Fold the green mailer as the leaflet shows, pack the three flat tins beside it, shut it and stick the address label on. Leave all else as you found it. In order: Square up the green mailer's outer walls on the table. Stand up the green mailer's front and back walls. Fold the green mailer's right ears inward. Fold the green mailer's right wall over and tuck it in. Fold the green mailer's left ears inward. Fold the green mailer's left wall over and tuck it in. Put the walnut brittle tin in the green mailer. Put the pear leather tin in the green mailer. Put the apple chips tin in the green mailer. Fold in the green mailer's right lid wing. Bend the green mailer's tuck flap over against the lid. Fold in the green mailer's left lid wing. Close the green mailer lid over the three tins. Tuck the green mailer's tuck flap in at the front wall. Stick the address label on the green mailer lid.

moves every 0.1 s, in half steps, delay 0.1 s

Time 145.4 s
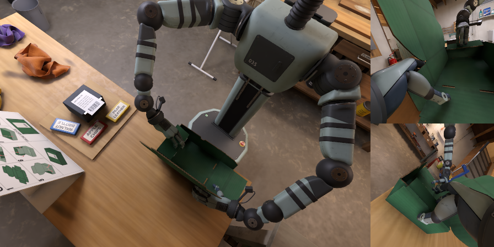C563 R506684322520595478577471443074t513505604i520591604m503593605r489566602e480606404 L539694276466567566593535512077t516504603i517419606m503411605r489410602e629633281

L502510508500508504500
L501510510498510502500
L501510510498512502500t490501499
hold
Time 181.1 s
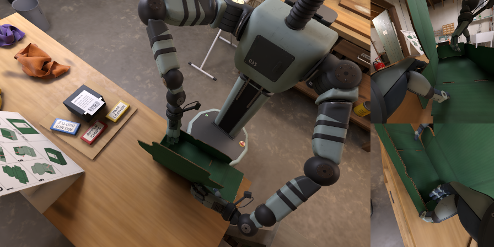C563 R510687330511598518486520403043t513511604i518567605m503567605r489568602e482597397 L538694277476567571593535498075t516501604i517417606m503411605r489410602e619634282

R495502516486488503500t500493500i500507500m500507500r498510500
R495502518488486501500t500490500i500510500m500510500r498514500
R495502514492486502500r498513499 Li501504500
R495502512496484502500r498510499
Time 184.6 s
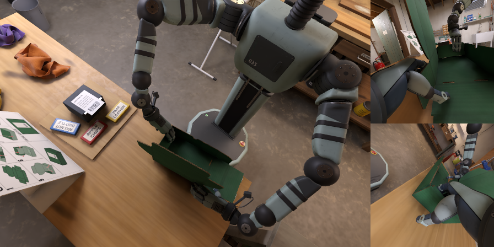C563 R497690331503599490584493447064t512501604i517577606m503578605r489577602e480601402 L538694277476567571594535498075t516501604i517417605m503411605r489410602e619634282

Rm500496499 Li502505501
Li502506501
Ri500498499 Li501507502
Li501508502
Rr500499499
Rm500497500
hold
R498500502500500500500i500499501
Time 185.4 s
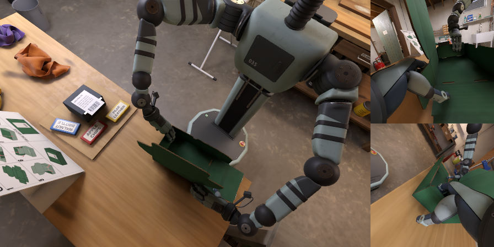C563 R497690331502599490584493447064t512501604i517577605m503578605r489578602e480601402 L538694277476566571594535498075t516501604i517418606m503411605r489410602e619634282

hold
hold
R498500492498500502500t500503500m500497500
R499500484494500504500t500507500i500499500m500499500
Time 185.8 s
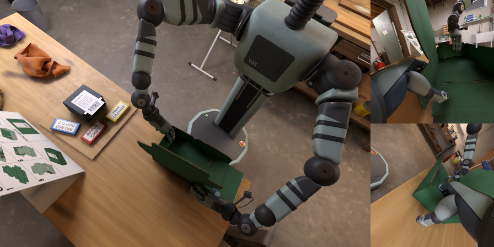C563 R497690331503599490585492447064t512501604i518578605m503578605r489578602e480601402 L538694277476566571594535498075t516502604i517418606m503411605r489410602e619634282

R497500480490498503500t500510500 Lt489503498
R497502482490498503500t500511500
R497502482492498504500t500503500r500499500
R499500482492498504500t501509500i500493501m500496501r500498500
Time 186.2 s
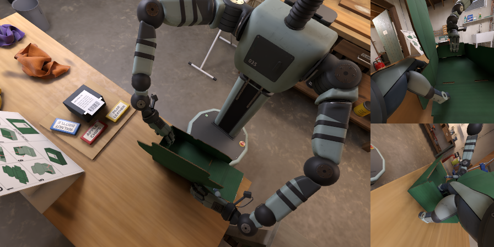C563 R496690326500598483586491449053t513512604i518578605m504577605r489577602e481602400 L538694278476566571594535498075t516502604i517418606m503411605r489410602e619634282

R499500482492498504500t502522496i500484500m500491500r500496500 Lt490503499
R497500482490498503500t502528493i499481499m500490499r500495500 Li502507501
R495500482490498503500i499484499r500495500
R495500484490498503500t501518493i499481496m500488498r500495500
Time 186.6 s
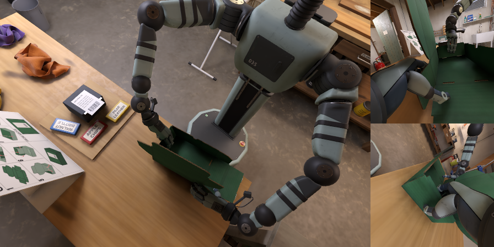C563 R495690323499597477587490451023t514533600i518567605m504569605r489573602e481603399 L538694277476566571593535498075t516502604i517418606m503411605r489410602e619634282

R495502486490498505500t501513495i500481496m500488499r500495500
R497502488490498507500t501511496i500484496r500496500e498514502
R500500492492498506500t500506499i499490498m500496500r500497500e498512504
Rt500501500i499495499m500499500e498506500
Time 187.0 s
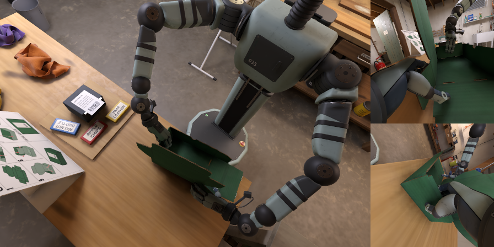C563 R494691320495595470588490454015t514534600i518561605m504561604r490567602e481604399 L538694277476567571593535499075t516502604i517419606m503411605r489410602e619634282

Rt500498502i499498500m500500501
Rt499496502i500499500m500501500r500499500
R500502498t499495502i500499500
Rt500498501i500498500m500499500
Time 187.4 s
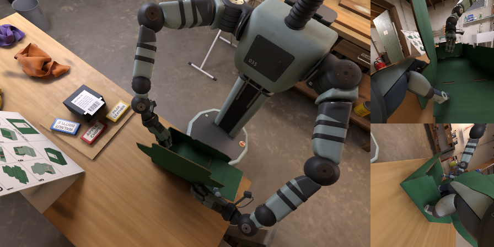C563 R494691320495595469588490454020t514530603i518562605m504562605r490566602e481605400 L538694277476566571593536499075t516502604i517419606m503411605r489410602e619634282

Rt499498501m500498500
Rt499490501i500498500r500495500 Lt489503498
Rt499489501i500499500m500499500r500496500
hold
Rt500501500m500500501 Lt489502499
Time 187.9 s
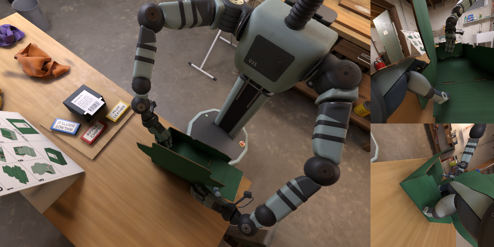C563 R494691320495595469588490454030t512520604i518562605m504562605r490562602e481605400 L538694277476566571593535499075t516502603i517419606m503411605r489410602e619634282

R500504502494496508500t500505500i499500500r500497500
R500508502485492517500m499500500r500495500
R500510502479492523500t500504500m500500499
R498510502477494523500t500504500i500499500r500501500
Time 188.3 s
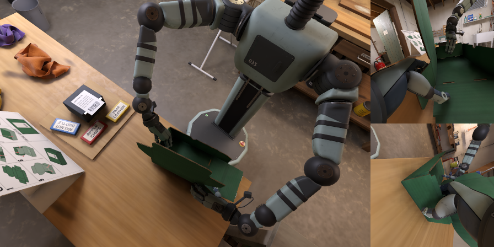C563 R494691319489592462590493458027t512523604i517563605m503562606r490559602e480605401 L538694277476567571594535498075t516502604i517419606m503411605r489410602e619634282

R498510504475496521500i501499500r500501500
R498512504473498519500t500503500i501499500
R498510504481500513500t500503500i500499500
Rt500503500i500499500m500501500
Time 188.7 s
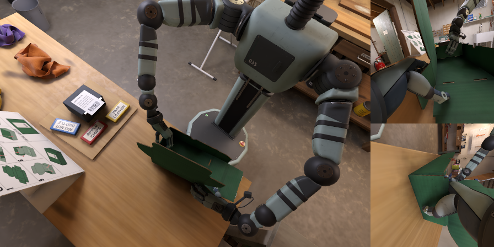C563 R494693319479582447592498461025t513526604i518565605m503563605r490560602e479606405 L538694277476567571594535498075t516502604i517419606m503411605r489410602e619634282

Rt500503500i500499500
Rt500503500i500499500
Rt500503500i500499500
Rt500503500i500499500
Rt500503500i500499500
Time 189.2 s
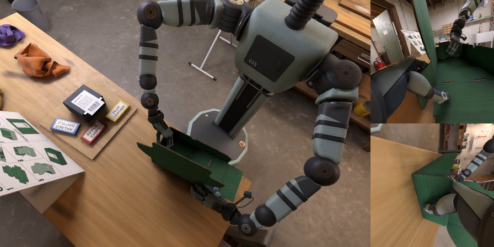C563 R494693319477580445592499460022t513531605i517567606m503564605r489560602e479607406 L538694277476567571594535498075t516502604i517419606m503411605r489410602e619634282

Rt500504500
Rt501511496i500492499m500497500r500498500
Rt503525487i500483497m500492498r500496499
Rt506536476i500474493m500487496r500494498
R500500500r500495499
Rt505530481i499480494m500490497r501495499
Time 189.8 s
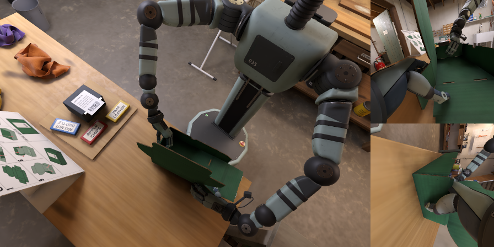C563 R493693319476580446592500460012t513536603i518562605m503560604r489558601e479607406 L538694277476567571594535498075t516502604i517419606m503411605r489410602e619634282

R502498500498498500500t504524487i499486496m500494498
Rm500494499
Rr500496499
hold
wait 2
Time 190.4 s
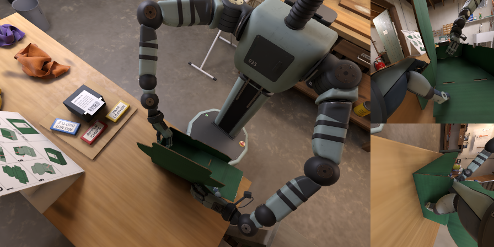C563 R493693319476580445592501460012t513536603i518561605m503559605r490557602e479607406 L538694277476567571594535498075t516502604i517419606m503411605r489410602e619634282

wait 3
R500506500
R498514502
R498522502t504526485i499486496m501494498
R496528504t505529482i499483495m501493497r500496499
R494536506t506533478i499481494m500492497
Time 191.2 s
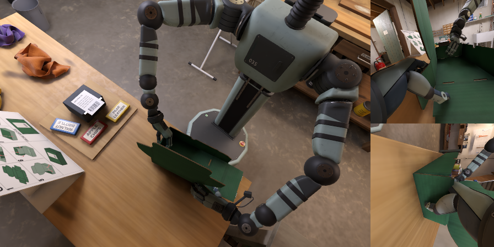C563 R493694319476580445592500460011t513536603i518560605m503559604r490557601e479607406 L538694277476567571594535498075t515502604i517419606m503411605r489410602e619634282

R492542506t506534477i500481494m500492497
Rr500498500
hold
Rr500499500
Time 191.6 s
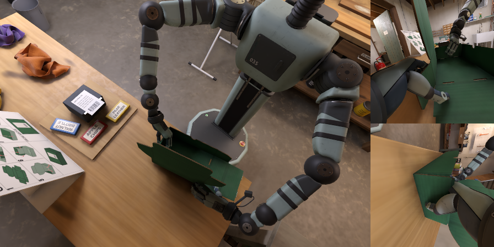C563 R493694319475581446591501459007t511537603i518556604m504556603r490556601e479607405 L539694278476567571593536499075t515502604i517419606m503411605r489410602e619634283

Rr500501500
hold
Rr500499500
Rt507531479i499485494r500497499
R494544506t505526485i499489497m500497499r500498500
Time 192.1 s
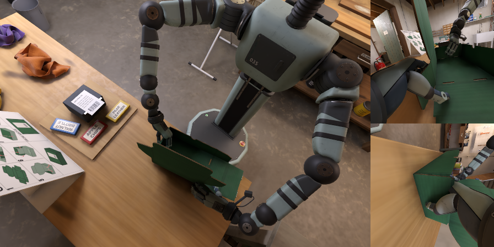C563 R493694319475581447591501458007t511537603i518556604m504556603r489556602e479607405 L539694278476567571593536499075t515502604i517419606m503411605r489410602e619634283

R494546506t505522488i499492498m500498500r501500500
R492548506t504520490i499493498m500499500r500501500
Rt504518491i499495498r500501500 Li503507501
Rt504517492m500500499
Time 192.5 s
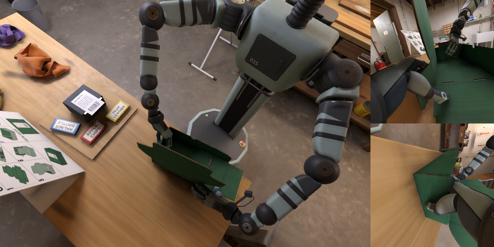C563 R493694319475581447591501458008t511536603i517556604m504556604r490556601e479608404 L539694278476567570593536499075t515502604i517419606m503411605r489410602e619634283

Rt504516493i500496499r500499500
R492546506i500497499 Li503507502
Rt504516493m500500501
Rt504515494r500501500
Li503507501
Lt490503499i503506501
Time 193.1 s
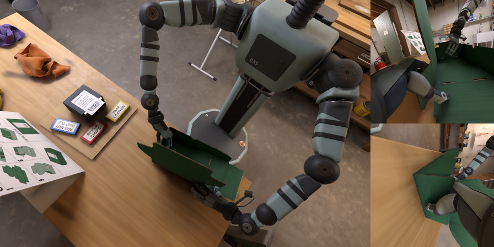C563 R493694319476581447591500459009t511535603i517556604m504557604r490556602e479608404 L539694278476567570593536499075t515502604i517419606m503411605r489410602e619634283

hold
Ri500498500r500499500
hold
hold
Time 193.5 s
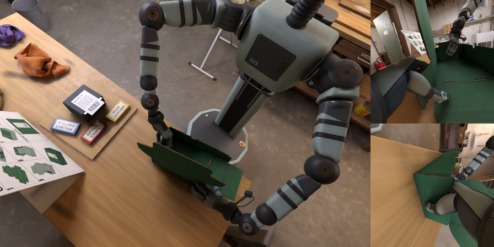C563 R493694319476581447591500459009t511535603i517557604m504557604r490556602e480608404 L539694278476567571593536499074t515502604i517419606m503411605r489410602e619634283

Ri500497499 Li503505501
Rr500501500
Rt504515494
hold
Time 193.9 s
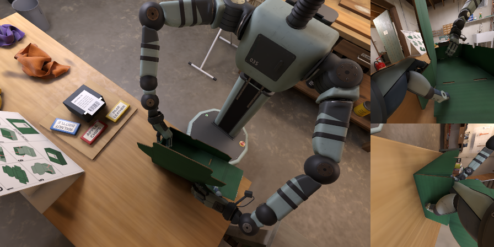C563 R493694319476581447591500459009t511535603i518556604m504557604r490556602e480608404 L539694278476567571594535499074t515501604i518419606m503411605r489410602e619634283

Lt491503498i503504501
Rr500499500
hold
Rt504516493 Li503503500
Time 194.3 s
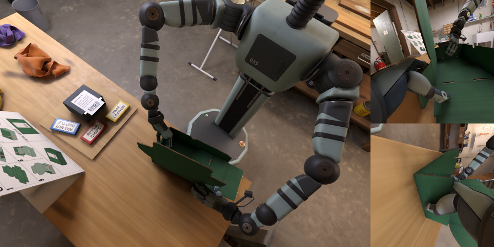C563 R493695319476581447591500459009t511535603i518556604m504557604r490556602e480608404 L539694278476567571593535499075t515502604i518418606m503411605r489410602e619634283

R494538506496494500500t506527485i500490497m500496498r500499500
R498530506t507535477i499485495m500493497 Lt492503499
R502522506494492500500i499485495 Li502503501
R506512506t508536476i499485494m500494498r500496499 Lt492503499i501503501
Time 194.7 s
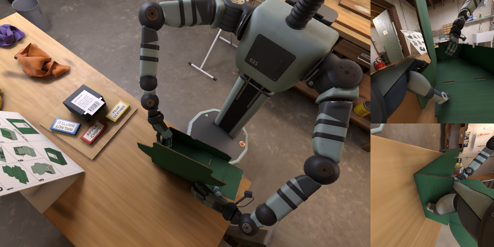C563 R493694319475581447591501459004t511536603i517552603m504553603r490555601e480607404 L539694278476567571594535498075t516502604i519419606m503411605r489410602e619634283

R508504506492492498500i500487495
R512498505r500496499e497514514
R512494505492492498500r500499500e497508514 Li500502500
R510494506r500501500 Li499502500
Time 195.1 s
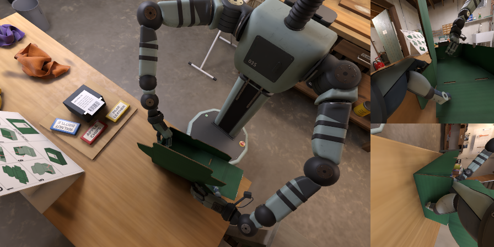C563 R493694319476581446592501460004t512536603i517552603m504553603r490553601e479607406 L538694277477567571594535498076t517504603i519420606m503411605r489410602e619634282

Rr500502501 Lt490501499
R506496502 Lt490501499i499501500
Rt505535475r500499500 Li499501500
Rr500499500 Lt490501499
hold
Rr500501500 Lt489501499
